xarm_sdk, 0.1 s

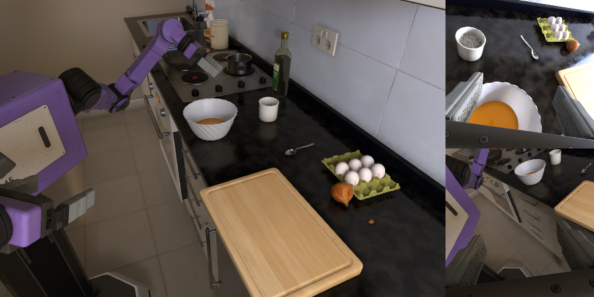R 385 -103 322, -22 88 -42, 98 19 -10, 94. L 329 622 250, 79 8 -60, 28 -93 25, 94. Camera 787 -324 671, -34 73 -59, 91 41 -2
right.set_servo_cartesian([385.2, -102.6, 322.0, -167.0, -64.6, 89.4])
right.set_gripper_position(850)
left.set_servo_cartesian([329.0, 621.9, 249.7, 157.6, -49.4, 34.1])
left.set_gripper_position(850)

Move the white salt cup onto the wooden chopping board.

right.set_servo_cartesian([385.2, -102.6, 322.1, -167.0, -64.6, 89.4])
left.set_servo_cartesian([369.4, 658.6, 214.5, 164.6, -45.1, 33.9])
